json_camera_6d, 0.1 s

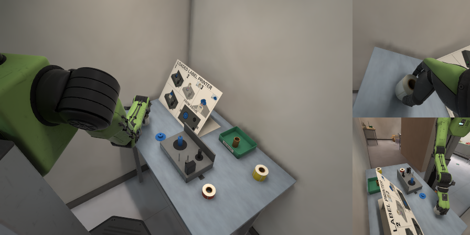R -190 -1 1195, -1 73 68, -4 -68 73, 35, tips 15 11 124, 15 79 125, 6 44 69, -10 41 61. Base. Camera 859, 1 -73 -68
{"arm": {"position": [-0.190, -0.001, 1.195], "rotation": [-0.999, 0.020, -0.034, -0.038, -0.681, 0.731], "gripper": 0.035, "thumb": [0.015, 0.011, 0.124], "index": [0.015, 0.079, 0.125], "middle": [0.006, 0.044, 0.069], "ring": [-0.010, 0.041, 0.061]}, "base": [0.000, 0.000, 0.000]}

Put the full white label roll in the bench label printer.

{"arm": {"position": [-0.190, -0.002, 1.194], "rotation": [-0.999, 0.021, -0.033, -0.038, -0.681, 0.732], "gripper": 0.020, "thumb": [0.015, 0.025, 0.123], "index": [0.016, 0.065, 0.124], "middle": [0.006, 0.044, 0.066], "ring": [-0.010, 0.041, 0.058]}, "base": [0.000, 0.000, 0.000]}
